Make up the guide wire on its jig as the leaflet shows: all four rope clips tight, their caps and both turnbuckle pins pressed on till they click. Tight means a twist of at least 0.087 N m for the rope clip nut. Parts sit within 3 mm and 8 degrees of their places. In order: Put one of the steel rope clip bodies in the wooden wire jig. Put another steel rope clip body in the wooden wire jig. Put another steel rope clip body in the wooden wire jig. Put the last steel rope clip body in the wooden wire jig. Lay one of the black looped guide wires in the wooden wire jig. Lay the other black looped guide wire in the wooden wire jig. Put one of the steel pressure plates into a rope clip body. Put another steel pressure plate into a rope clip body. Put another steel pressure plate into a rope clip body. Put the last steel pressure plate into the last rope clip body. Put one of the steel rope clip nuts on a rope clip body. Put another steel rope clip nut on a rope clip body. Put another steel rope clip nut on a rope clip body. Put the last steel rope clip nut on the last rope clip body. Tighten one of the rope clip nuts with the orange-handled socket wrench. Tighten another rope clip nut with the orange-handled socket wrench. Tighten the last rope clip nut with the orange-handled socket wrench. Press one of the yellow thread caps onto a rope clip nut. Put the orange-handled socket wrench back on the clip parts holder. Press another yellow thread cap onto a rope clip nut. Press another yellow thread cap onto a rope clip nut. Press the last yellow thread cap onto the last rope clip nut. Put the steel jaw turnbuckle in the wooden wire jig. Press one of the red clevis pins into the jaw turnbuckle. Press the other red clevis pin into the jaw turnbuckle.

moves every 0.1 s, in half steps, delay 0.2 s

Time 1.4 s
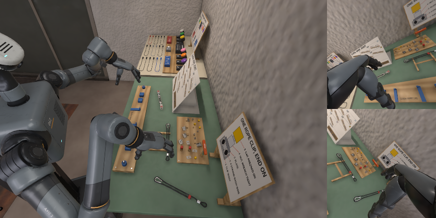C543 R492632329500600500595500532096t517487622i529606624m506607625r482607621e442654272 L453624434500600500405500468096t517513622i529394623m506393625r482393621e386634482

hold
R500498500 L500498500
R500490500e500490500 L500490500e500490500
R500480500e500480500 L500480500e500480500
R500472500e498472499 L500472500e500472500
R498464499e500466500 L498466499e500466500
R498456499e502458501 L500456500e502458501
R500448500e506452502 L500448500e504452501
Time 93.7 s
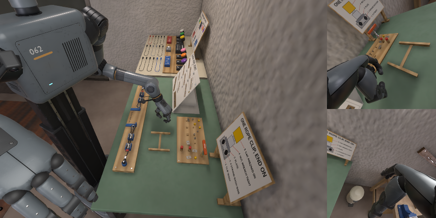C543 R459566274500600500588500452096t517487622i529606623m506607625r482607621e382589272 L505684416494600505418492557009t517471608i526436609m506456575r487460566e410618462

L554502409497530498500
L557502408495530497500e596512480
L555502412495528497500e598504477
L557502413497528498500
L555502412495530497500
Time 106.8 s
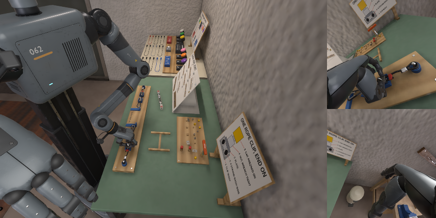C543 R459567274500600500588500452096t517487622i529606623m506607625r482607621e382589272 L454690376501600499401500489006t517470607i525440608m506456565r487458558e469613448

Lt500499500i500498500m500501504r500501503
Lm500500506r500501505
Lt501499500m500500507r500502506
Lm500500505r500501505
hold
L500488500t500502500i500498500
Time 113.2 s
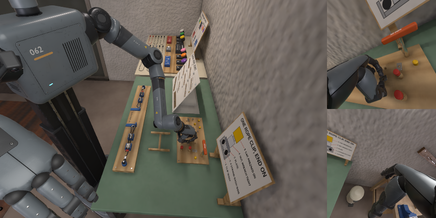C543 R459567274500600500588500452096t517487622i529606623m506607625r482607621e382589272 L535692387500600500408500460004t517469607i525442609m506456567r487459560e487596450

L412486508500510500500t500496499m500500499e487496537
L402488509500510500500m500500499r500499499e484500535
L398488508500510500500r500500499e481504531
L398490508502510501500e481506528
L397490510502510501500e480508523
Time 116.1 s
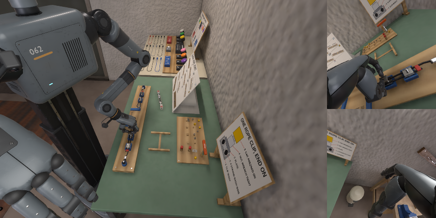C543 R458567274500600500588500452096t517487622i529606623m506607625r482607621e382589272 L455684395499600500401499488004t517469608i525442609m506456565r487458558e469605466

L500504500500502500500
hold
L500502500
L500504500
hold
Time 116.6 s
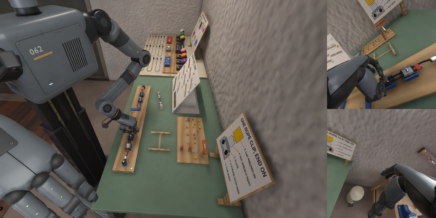C543 R459567274500600500588500452096t517487622i529606623m506607625r482607621e382589272 L455685395499600500401499490004t517469608i525442609m506456565r487458558e469605466

L500502500
L500504500
L500506500
L500506500
L500508500
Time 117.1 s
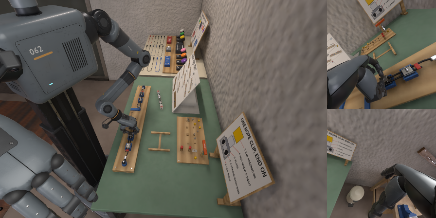C543 R459567274500600500588500452096t517487622i529606623m506607625r482607621e382589272 L455686395499600500401499490004t517469608i525442609m506456565r487458558e469605466

L499510502
L499510502
L500510500
L500512500
L500510500
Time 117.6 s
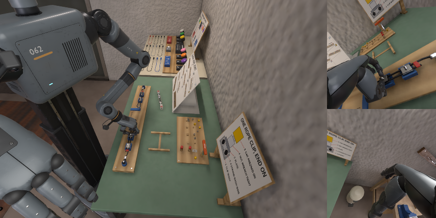C543 R458567274500600500588500452096t517487622i529606623m506607625r482607621e382589272 L455689395499600500401499490004t517469608i525442609m506456565r487458558e468606465

L500500500
hold
hold
hold
hold
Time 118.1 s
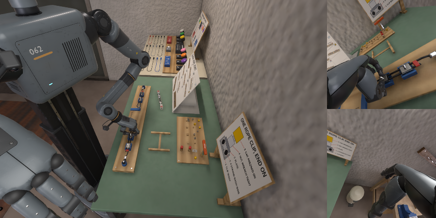C543 R458567274500600500588500452096t517487622i529606623m506607625r482607621e382589272 L455690395499600500401499490003t517469607i525442609m506456565r487458558e468606465

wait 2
Lt501498499i500502499
Lt500501500i500499500
hold
Lt500502500i500498500
Lt500503500i500497500
Lt500503500
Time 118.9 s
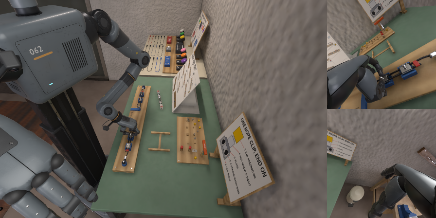C543 R459567274500600500588500452096t517487622i529606623m506607625r482607621e382589272 L455690395499600500401499490004t517469607i525441609m506456565r487458558e468606465

Li500498500
hold
Lt500499500i500498500m500501504r500501503
Lm500500506r500501505
Li500499500m500501507r500502506
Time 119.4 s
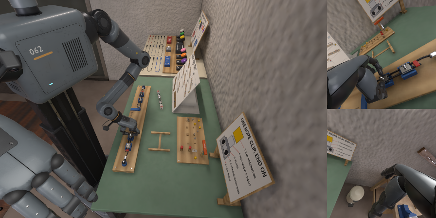C543 R459567274500600500588500452096t517487622i529606623m506607625r482607621e382589272 L455690395499600500401499490009t517472607i525438609m506456566r487458559e468606465

Lm500500506r500501505
Lt500501500i500498500
L500484500t500507502i501493500r500500502
L502466501t500512501i501488500
L518454498499500502500t500513504i501484505m500500501
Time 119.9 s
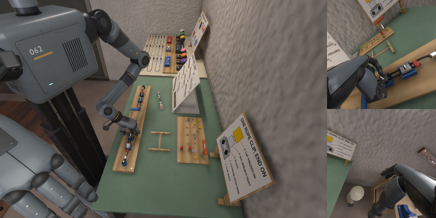C543 R459567274500600500588500452096t517487622i529606623m506607625r482607621e382589272 L455688395499600500401499490011t517473608i526434609m506457574r487460566e468606465

L543454490499502504500t500516510i501483512
L572466483500504507500t500517514i501483515e543458508
L594482479500506510500t500519511i501483510e548452504
L605490477499506512500t500517505i501487504e545452501
L604494479499506512500t500513500i501491500e540454498
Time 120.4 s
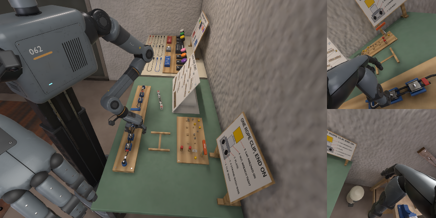C543 R458566274500600500588500452096t517487622i529606623m506607625r482607621e382589272 L469679391494600500400494493050t517498622i528407625m506457575r487460566e476597468

L605494477499508512500t501508498i501493498e538458494
L605492477499508512500t500505499e533462491
L605494477499506512500e531466487
L607494478500506510500e530470481
L605496477499506509500e528474476
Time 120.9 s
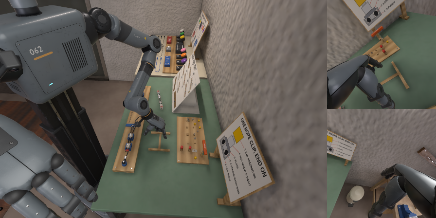C543 R458566274500600500588500452096t517487622i529606623m506607625r482607621e382589272 L494678386484599501401484499068t517512622i529398625m506457575r487460566e484588467

L602496477498506511500
L599496478499506512500
L593500481500506510500
L577510482500506507500
L558522486499504504500
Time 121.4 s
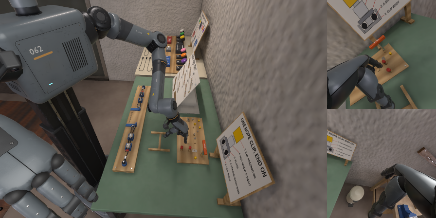C543 R459567274500600500588500452096t517487622i529606623m506607625r482607621e382589272 L524677379473596502404473505069t517513622i529399625m506457575r487460566e493581457

L534526492499502502500
L514526497
L502520501500500500500e501504491
hold
L502500501
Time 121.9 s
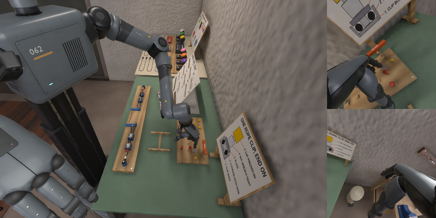C543 R459567274500600500588500452096t517487622i529606623m506607625r482607621e382589272 L532684377470595502405470507069t517513622i529399625m506457575r487460566e494584451

hold
hold
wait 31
L506508499
L508516498
L506522499
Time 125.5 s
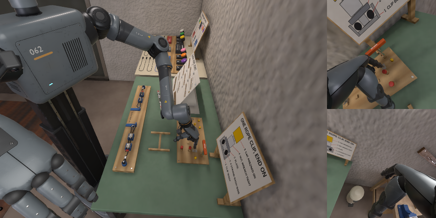C543 R459567274500600500588500452096t517487622i529606623m506607625r482607621e382589272 L532684377470595502405470507069t517513622i529398625m506457575r487460566e494584450

L501526498
L500522500
L500516500
hold
hold
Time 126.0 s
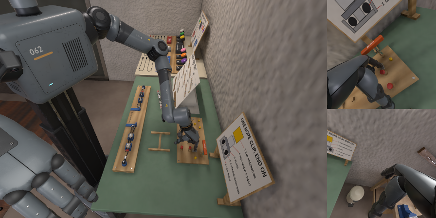C543 R459567274500600500588500452096t517487622i529606623m506607625r482607621e382589272 L533689376470595502405470507069t517513622i529398625m506457575r487460566e493587448

L500504500i500495498
hold
Li501494498
hold
Li501494497
hold
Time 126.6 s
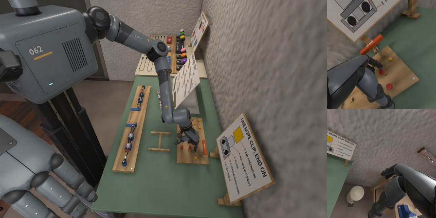C543 R458567274500600500588500452096t517487622i529606623m506607625r482607621e382589272 L534690376471596502405471507070t517513622i529396624m506457575r487460566e493588448

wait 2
L499504502
hold
L499506502
L501506506
L505506511
L509508516
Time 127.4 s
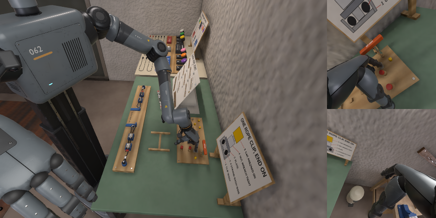C543 R458566274500600500588500452096t517487622i529606623m506607625r482607621e382589272 L534690376471596502405471507071t517513622i529395624m506457575r487460566e493588448

L511508519
L511508522
L513510523
L511510522i501495497
L510510524
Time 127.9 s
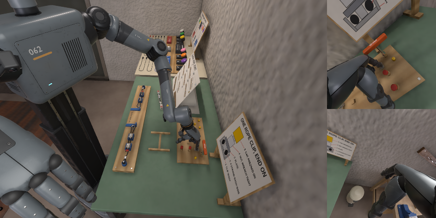C543 R458567274500600500588500452096t517487622i529606623m506607625r482607621e382589272 L537690379472596502404472508070t517513622i529396624m506457575r487460566e493587449

L507510519
L504510512
hold
hold
Li500495497
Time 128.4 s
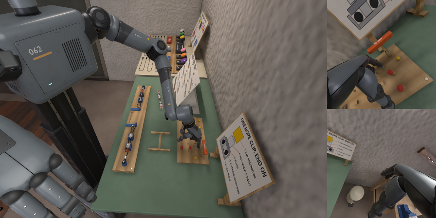C543 R458566274500600500588500452096t517487622i529606623m506607625r482607621e382589272 L538690382472596501404472508071t517513622i529395624m506457575r487460566e493587450

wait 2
Li501494497
hold
L502498501500500500500t500488502i500505501
L501488503t500483501i499512502
L499476504501500503500t500483496i499513501
L498464503t500487490i499510499
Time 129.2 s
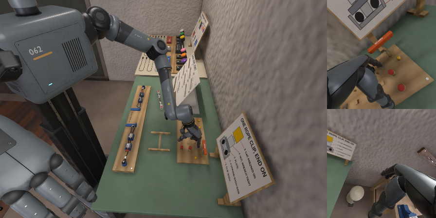C543 R458567274500600500588500452096t517487622i529606623m506607625r482607621e382589272 L538690382473596501404473508064t517507623i529398625m506457575r487460566e492587451

L497460501t500487485i499508494
L498464499t500489489i499511487
L500474500t500489493i499512485
Lt500490498i499510489
Lt500491500i499510496
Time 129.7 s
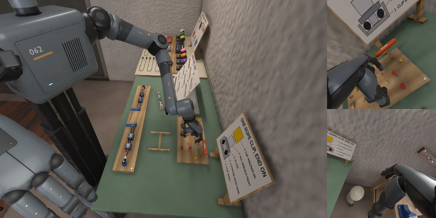C543 R458566274500600500588500452096t517487622i529606623m506607625r482607621e382589272 L538680383472596502404472508027t517482608i527420613m506457575r487460566e494581455

Lt500497500i499510499
Li499505500
Li499505500
Li500504500
Lt500498500
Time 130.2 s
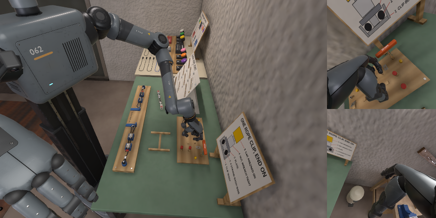C543 R458567274500600500588500452096t517487622i529606623m506607625r482607621e382589272 L538680383472596502404471508015t517476608i526432609m506457575r487460566e494581455

Lt500496500
Lt501496499i500504498m500500499
L501492498
L504478498t500500499i500500499
L513478499499498497500t500504500i501495501m500500501
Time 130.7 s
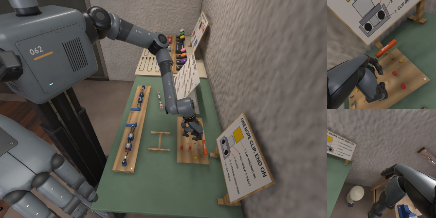C543 R459567274500600500588500452096t517487622i529606623m506607625r482607621e382589272 L538680383471596502404471508008t518472607i525438608m506456574r487460566e494581456

L524496500494494491500i501493502
L534518499488490485500t500503501
L536530500487488479500
L534534499487486477500i500499500e485534494
L530534499485486475500
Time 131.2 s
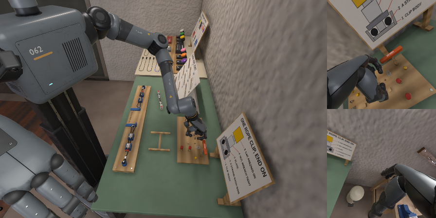C543 R459567274500600500588500452096t517487622i529606623m506607625r482607621e382589272 L545680382481598494402481503015t518476607i526432609m506457575r487460566e492584456

L523534498486490481500
L516528498492494487500
L510518500496496492500
L503510499
hold
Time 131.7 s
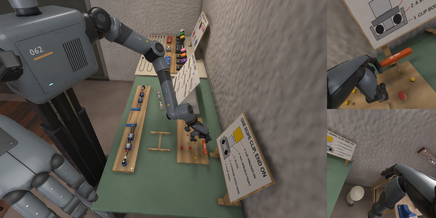C543 R459567274500600500588500452096t517487622i529606623m506607625r482607621e382589272 L552688381496599484400495496015t518476608i526431609m506457575r487460566e488592453

hold
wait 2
L499508497
L500518493500498500500
L498522492
L498520492
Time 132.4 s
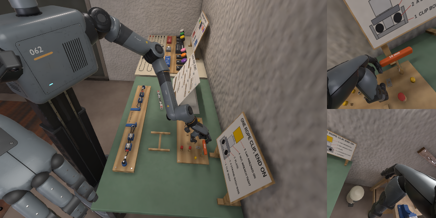C543 R458567274500600500588500452096t517487622i529606623m506607625r482607621e382589272 L552690381497599483400496496015t518476608i526431609m506457575r487460566e488594452

L499520494
L500522500
L500522500
L500518500
L500514500
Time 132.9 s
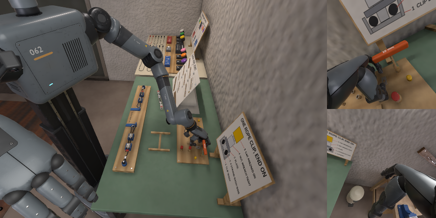C543 R458567274500600500588500452096t517487622i529606623m506607625r482607621e382589272 L552696379497599484400496495015t518476608i526431609m506457575r487460566e486597448

L502510501
hold
hold
Lt500497500i500502500
Lt500495500i500505500
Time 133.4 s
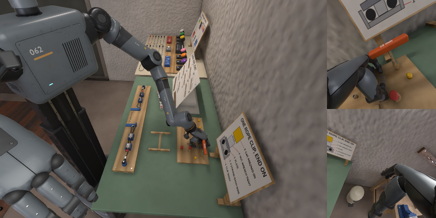C543 R458567274500600500588500452096t517487622i529606623m506607625r482607621e382589272 L552698379497599483400496495015t518476608i526431609m506457575r487460566e485599446

hold
Li500504500
Lt500502500i500500501
Lt500500499i500502499m500500498r500500499
Lt500499499i500503499m500500497r500500497
Lt500497499i500504499
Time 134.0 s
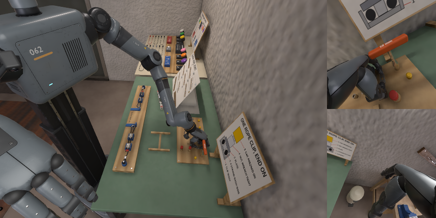C543 R458567274500600500588500452096t517487622i529606623m506607625r482607621e382589272 L552698379497599483400496495010t517473608i526435609m506457575r487460566e485599446

Lm500500497r500500497
Lm500500497r500500497
Lm500500497
L500500500m500500497r500500497
L497488501
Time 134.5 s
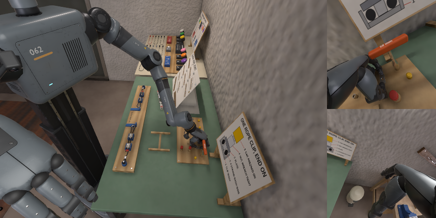C543 R458567274500600500588500452096t517487622i529606623m506607625r482607621e382589272 L552698379497599483400496495010t517473607i525436609m506456570r487460562e485599446

L495478504500502500500m500500497r500499498e508480520
L482474519500508500500t501496498i500504498
L468476536500512500500
L451482554500520500500t501496499m500499499r500499499
L439486565499528502500
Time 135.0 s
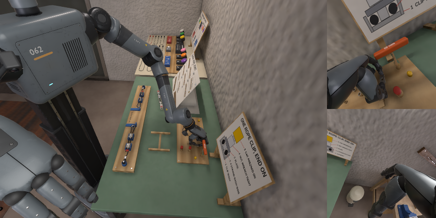C543 R459567273500600500588500452096t517487622i529606623m506607625r482607621e382589272 L548693383496599484400496500010t517472607i525436609m506456566r487459559e486594455

L432490572499532502500e477458584
L428490574500534500500e472456580
L425492575500536500500e465458577
L427492576499536502500e459462571
L427492576499536502500e452464567
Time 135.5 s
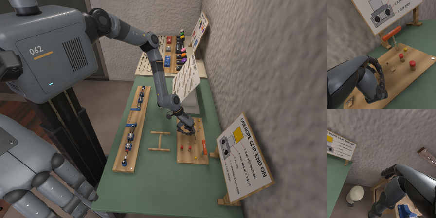C543 R459567274500600500588500452096t517487622i529606623m506607625r482607621e382589272 L532690400493599485403497525010t517473608i525436609m506455565r487458558e481586473

L426494578499536502500e443470563
L426494578499536502500
L427492576499536502500
L424494577499536502500
L425494579499536502500
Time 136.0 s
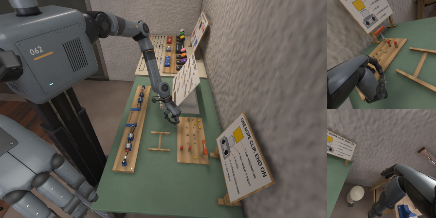C543 R459567274500600500588500452096t517487622i529606623m506607625r482607621e382589272 L510687422488599489419497558010t517473608i525436609m506455565r487458558e462577494

L425494582500534500500
L428492582500534500500
L427492579500536500500
L428492577500536500500
L427494579500534500500
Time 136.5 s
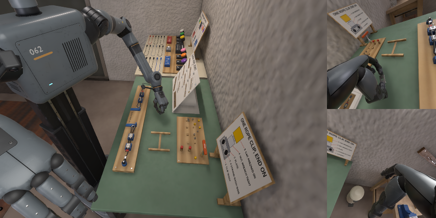C543 R458566274500600500588500452096t517487622i529606623m506607625r482607621e382589272 L490685443485599493442497582010t517473608i525436609m506455565r487458558e437575503

L427494579499534502500
L431494574499532502500
L433494571502532501500e465476505
L440494563502528501500
L449496555500524500500
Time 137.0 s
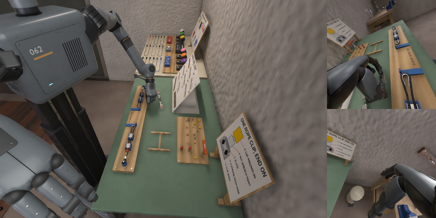C543 R458567274500600500588500452096t517487622i529606623m506607625r482607621e382589272 L472683463484599498470498595010t517473608i525436609m506455565r487458558e424568506

L458500544499518502500
L466504535502514501500
L478508526502510501500
L485512514500506500500
hold
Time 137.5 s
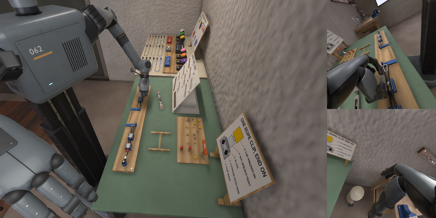C543 R458567274500600500588500452096t517487622i529606623m506607625r482607621e382589272 L461683474484599500486497599010t517473608i525436609m506455565r487458558e420565506

L499502502
L500500500
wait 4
L500500500500504500500
L500500500500508500500
L502500501500512500500
